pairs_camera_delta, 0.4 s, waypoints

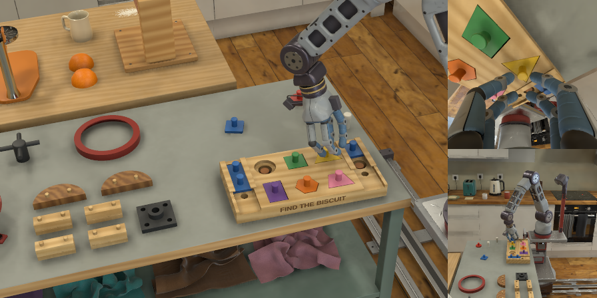R 258 -6 1679, 34 83 45, 48 -56 67, 25, tips 19 -20 147, 18 21 146, -18 14 145, -18 -16 145. Base. Camera 1126, -5 -78 -62

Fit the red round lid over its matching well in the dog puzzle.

position x=-6 y=-42 z=+21 rotation rx=-0.1 ry=-0.4 rz=-0.4 grip=+10 thumb thumb_x=+0 thumb_y=-5 thumb_z=+0 index index_x=+0 index_y=+4 index_z=+0 middle middle_x=+0 middle_y=+10 middle_z=+1 ring ring_x=+0 ring_y=-9 ring_z=+1
